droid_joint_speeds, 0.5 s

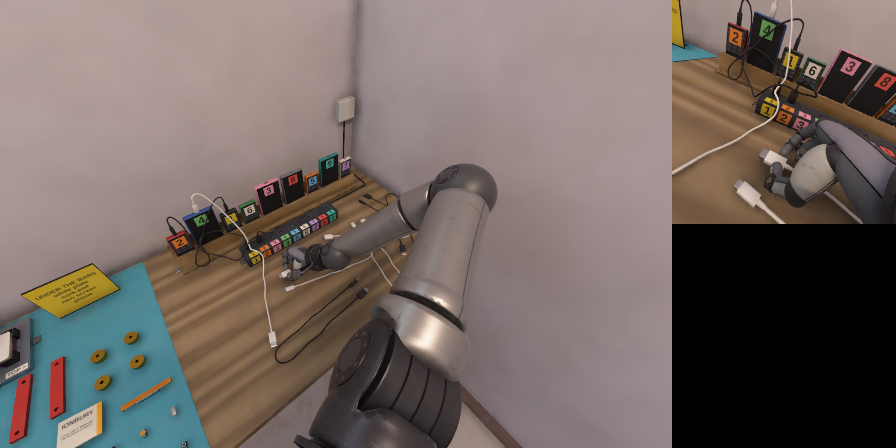R joints 27 103 105 116 -22 17 -23, 391 -384 866, 31 36 -88, 83 -56 6, 6, tips 16 25 91, 15 50 92, 5 38 53, -8 36 47. Torso joints 820. Base. Head -63 46. Camera 85 -74 1493, 31 -61 -72, -89 -45 0

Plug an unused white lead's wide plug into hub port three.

[-0.20, -0.04, 0.21, -0.14, 0.30, -0.16, -0.27, 0.90, 0.001, -0.016, 0.006, -0.002, 0.015, 0.006, 0.000, 0.000, 0.000, 0.000, 0.000, 0.000, 0.000, 0.000, 0.000, 0.000, 0.00, 0.00]
